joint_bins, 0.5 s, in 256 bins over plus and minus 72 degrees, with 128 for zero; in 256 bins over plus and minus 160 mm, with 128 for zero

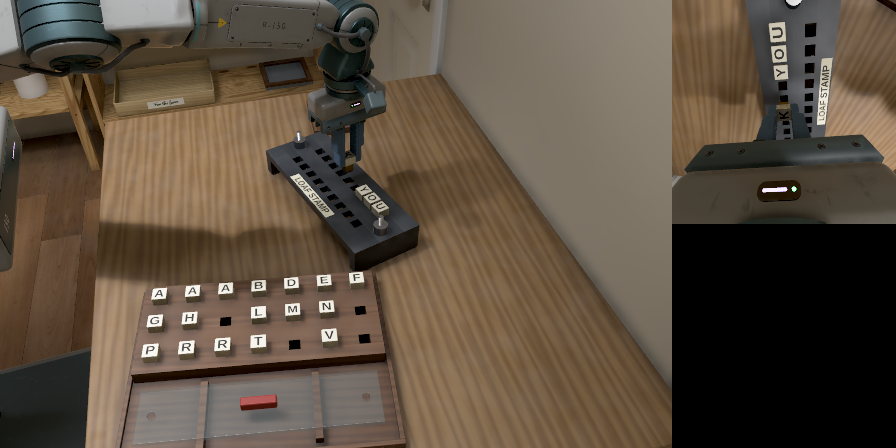R joints -144 -66 -126 64 -51 73 92, 703 -126 97, 0 0 -100, -98 -22 0, 19. Torso joints 557. Camera 449 -896 697, 21 70 -68, 95 -31 -2

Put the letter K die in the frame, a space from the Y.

128 124 126 128 126 124 129 21 128
